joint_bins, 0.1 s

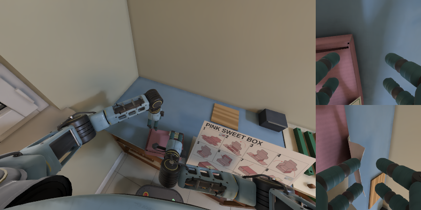R joints 24 24 -87 116 -31 -97 91, 385 -42 169, 82 -12 -56, 55 -8 83, 18, tips 19 -17 131, 19 17 131, -19 17 130, -19 -15 131. L joints 47 22 -66 84 46 -87 -135, 488 79 128, 8 -1 -100, 99 -15 8, 55, tips 19 28 131, 19 -43 132, -19 -48 131, -19 28 131. Torso joints 871. Base. Head 9 52. Camera 129 11 745, 61 9 -79, 15 -99 0

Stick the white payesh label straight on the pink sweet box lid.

128 128 128 128 128 128 128 102 128 125 127 128 128 127 128 128 128 128 125 127 129 138 132 134 133 126 123 94 128 128 128 128 129 128 128 129 128 128 128 128 128 128 128 128 128 128
